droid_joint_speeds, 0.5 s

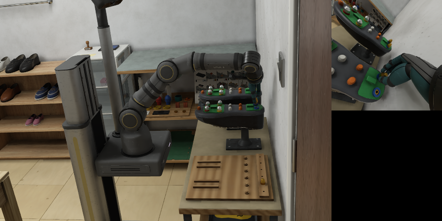R joints 0 36 -11 55 44 86 -86, 564 52 199, 0 0 -100, 26 97 0, 11, tips 13 26 105, 20 49 106, 5 51 106. Torso joints 404. Base. Camera 515 -1448 790, -20 90 -38, 98 17 -11

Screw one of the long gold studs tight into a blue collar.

[0.00, 0.01, 0.01, 0.01, 0.00, -0.02, -0.01, 1.00, 0.000, 0.000, 0.000, 0.000, 0.000, 0.000, 0.000, 0.000, 0.000, 0.000, 0.000, 0.000, 0.000]
